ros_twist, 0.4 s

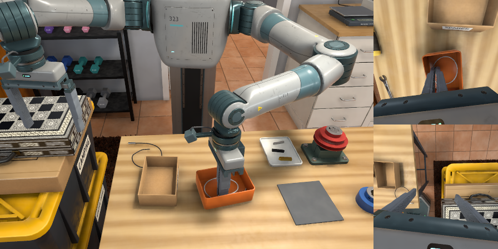R 659 -297 1047, 0 0 -100, 0 -100 0, 128. L 697 148 876, 11 4 -99, -94 -32 -12, 6. Camera 1161 100 1475, -78 -8 -62, -11 99 0

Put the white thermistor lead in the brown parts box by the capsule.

right_twist: {linear: {x: 0.000, y: 0.000, z: 0.000}, angular: {x: 0.00, y: 0.00, z: 0.00}}
right_gripper: {position: 0.128}
left_twist: {linear: {x: 0.000, y: 0.000, z: 0.175}, angular: {x: 0.00, y: 0.00, z: 0.02}}
left_gripper: {position: 0.005}
